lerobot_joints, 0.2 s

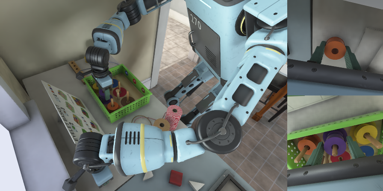R joints 93 1 -87 60 69 -80 39, 547 22 748, 1 1 -100, 36 -93 0, 57. L joints 80 36 -59 57 62 -81 36, 596 377 716, 0 0 -100, 35 -94 0, 47. Torso joints 411. Base. Camera 534 567 1327, -22 -63 -75, -96 26 6
{"right_j1.pos": 93.4, "right_j2.pos": 0.7, "right_j3.pos": -86.8, "right_j4.pos": 59.5, "right_j5.pos": 68.6, "right_j6.pos": -80.4, "right_j7.pos": 38.6, "right_grip.pos": 52, "left_j1.pos": 79.9, "left_j2.pos": 36.5, "left_j3.pos": -58.8, "left_j4.pos": 57.2, "left_j5.pos": 61.9, "left_j6.pos": -80.9, "left_j7.pos": 35.8, "left_grip.pos": 42, "t1.pos": 410.8, "forward.pos": 0.0, "left.pos": 0.0, "turn_left.pos": 0.0}

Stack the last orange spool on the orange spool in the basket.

{"right_j1.pos": 94.7, "right_j2.pos": 1.5, "right_j3.pos": -86.7, "right_j4.pos": 61.6, "right_j5.pos": 69.6, "right_j6.pos": -81.6, "right_j7.pos": 39.6, "right_grip.pos": 52, "left_j1.pos": 81.8, "left_j2.pos": 39.6, "left_j3.pos": -60.1, "left_j4.pos": 62.4, "left_j5.pos": 64.3, "left_j6.pos": -83.6, "left_j7.pos": 38.1, "left_grip.pos": 38, "t1.pos": 411.0, "forward.pos": 0.0, "left.pos": 0.1, "turn_left.pos": 0.0}
